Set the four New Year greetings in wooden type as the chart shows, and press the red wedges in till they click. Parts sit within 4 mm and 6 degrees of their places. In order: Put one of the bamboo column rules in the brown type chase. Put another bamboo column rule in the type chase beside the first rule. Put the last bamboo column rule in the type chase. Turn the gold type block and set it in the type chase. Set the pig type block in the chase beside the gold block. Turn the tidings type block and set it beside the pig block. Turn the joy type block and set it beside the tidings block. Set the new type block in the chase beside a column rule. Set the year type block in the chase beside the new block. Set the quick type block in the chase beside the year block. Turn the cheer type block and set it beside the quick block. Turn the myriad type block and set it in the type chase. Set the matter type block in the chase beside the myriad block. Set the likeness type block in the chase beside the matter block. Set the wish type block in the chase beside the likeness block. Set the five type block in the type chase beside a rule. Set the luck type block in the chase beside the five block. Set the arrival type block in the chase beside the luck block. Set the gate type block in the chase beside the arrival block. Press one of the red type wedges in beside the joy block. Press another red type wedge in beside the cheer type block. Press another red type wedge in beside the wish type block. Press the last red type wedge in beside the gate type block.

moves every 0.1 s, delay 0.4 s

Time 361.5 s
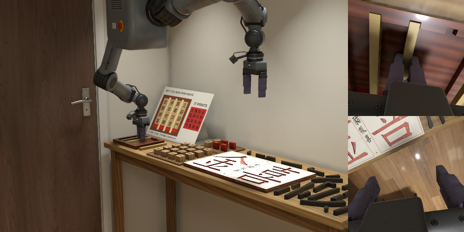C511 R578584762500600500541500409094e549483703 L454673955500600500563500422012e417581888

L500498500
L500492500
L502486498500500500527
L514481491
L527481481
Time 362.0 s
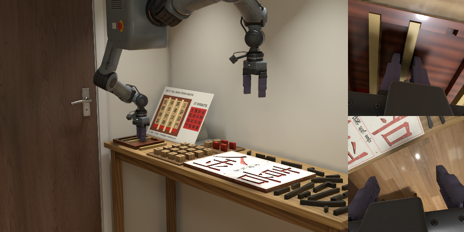C511 R578584762500600500541500409094e549483703 L454673955500600500563500422020e417581888

L536488474
L541497470
L543500469
L544500469
L543500469
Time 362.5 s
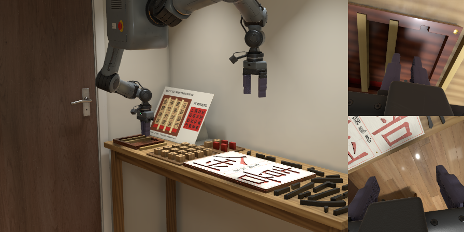C511 R578584762500600500541500409094e549483703 L462665950500600500563500422027e421582883

L543500468
L543500468
L544500469
L543500470
L543500469
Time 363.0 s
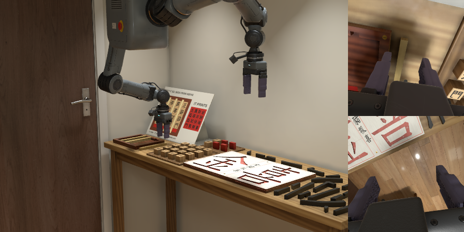C511 R578584762500600500541500409094e549483703 L486664933500600500563500422047e424584878

L545500471
L546500476
L549499487
L550500498
L545500510
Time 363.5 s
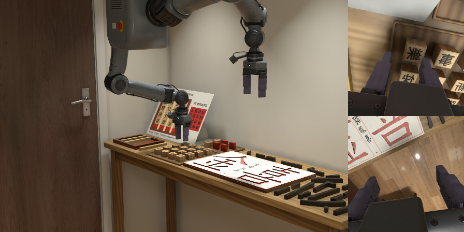C511 R577584762500600500541500409094e549483703 L511664915500600500563500422047e431585881

L535500518
L523500518
L513500513
L506500507
L502500504
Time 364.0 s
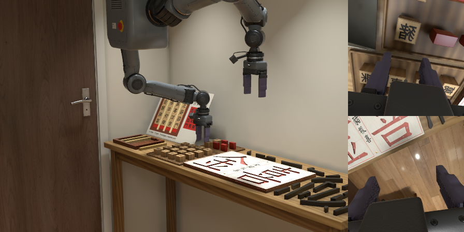C511 R578584762500600500541500409094e549483703 L536665914499600500563500422047e452586889

hold
hold
hold
L497497495
L493494489500500500475
